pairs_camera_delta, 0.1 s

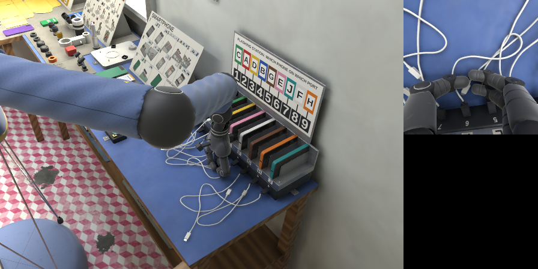R 59 125 1371, 0 74 67, -36 -62 69, 1, tips 0 -15 158, 15 5 159, -15 13 160. Base. Camera 1001, 1 -75 -66

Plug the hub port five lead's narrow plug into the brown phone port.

position x=-2 y=-1 z=-2 rotation rx=+0.0 ry=+1.4 rz=+1.4 grip=-1 thumb thumb_x=+0 thumb_y=+4 thumb_z=-2 index index_x=+0 index_y=+0 index_z=+0 middle middle_x=+0 middle_y=-3 middle_z=-1
